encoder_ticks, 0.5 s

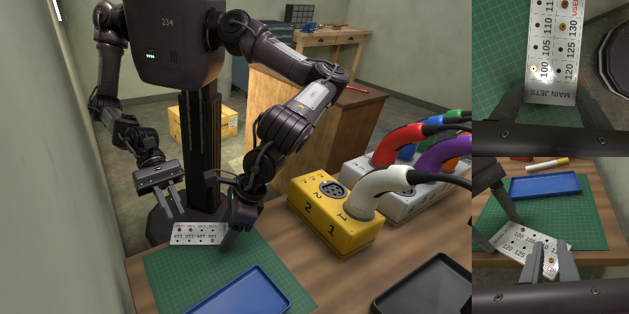R joints 25 0 -55 87 -14 -37 25, 503 248 56, 51 72 -47, 82 -58 0, 16. L joints 37 69 -40 91 -77 0 35, 476 362 15, 13 -32 -94, -92 -39 0, 63. Torso joints 700. Camera 844 501 484, -79 -26 -55, -34 94 4
2333,2047,1417,3037,1890,1627,2337,16,2473,2834,1590,3083,1167,2043,2445,63,700

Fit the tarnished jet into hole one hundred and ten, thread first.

2333,2047,1418,3039,1890,1625,2338,16,2516,2834,1540,3076,1170,2062,2412,54,699
